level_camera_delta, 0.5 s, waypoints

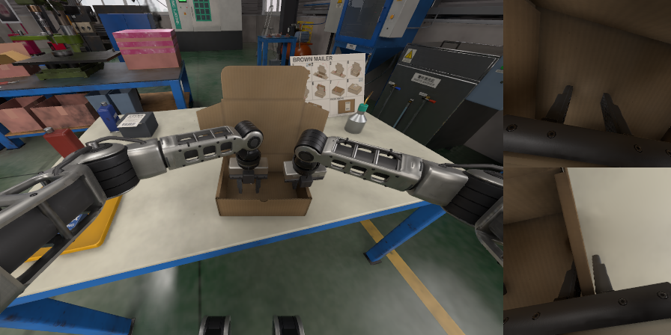R 159 425 375, 11 96 27, 99 -11 1, 18. L -9 434 365, 0 100 1, 100 0 1, 45. Base. Head 0 43. Camera 449, 0 68 74, 100 0 0

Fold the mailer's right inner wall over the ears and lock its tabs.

R502521500498501497522 L500514500499500500501 B500500500 E501500
